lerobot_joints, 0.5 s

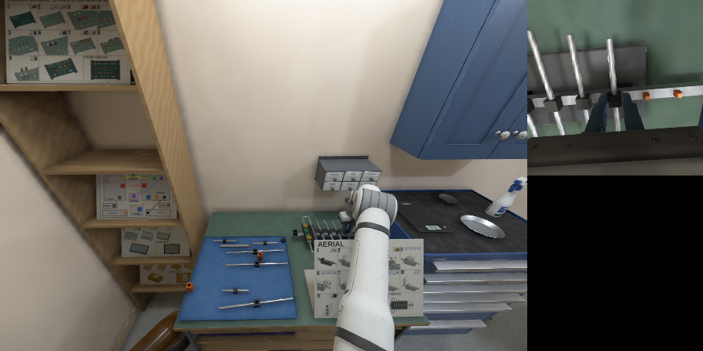R joints 27 62 64 0 53 -27, 678 -317 872, 1 0 -100, 0 -100 0, 20. Torso joints 564. Base. Camera 15 148 1619, 86 -2 -51, -2 -100 0
{"j1.pos": 27.2, "j2.pos": 62.4, "j3.pos": 64.1, "j4.pos": 0.4, "j5.pos": 53.1, "j6.pos": -27.5, "grip.pos": 18, "t1.pos": 563.8, "forward.pos": 0.0, "left.pos": 0.0, "turn_left.pos": 0.0}

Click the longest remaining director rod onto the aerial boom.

{"j1.pos": 27.2, "j2.pos": 61.5, "j3.pos": 64.2, "j4.pos": 0.3, "j5.pos": 53.9, "j6.pos": -27.4, "grip.pos": 26, "t1.pos": 564.0, "forward.pos": 0.1, "left.pos": 0.0, "turn_left.pos": 0.0}
